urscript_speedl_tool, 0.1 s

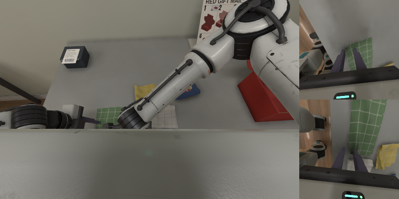R -38 538 139, 0 98 19, 3 -19 98, 30. L -242 538 144, 22 96 18, 3 -19 98, 30. Base. Head 0 62. Camera 564, 0 88 47, 100 0 0

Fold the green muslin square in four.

speedl(in_tool([-0.001, -0.029, -0.004, 0.27, -0.05, 0.01]), a=5) # right
rq_move(195) # right
speedl(in_tool([-0.001, -0.023, -0.003, 0.20, -0.01, -0.04]), a=5) # left
rq_move(195) # left
set_base([0.000, 0.000, 0.00])
set_head([0.00, 0.00])
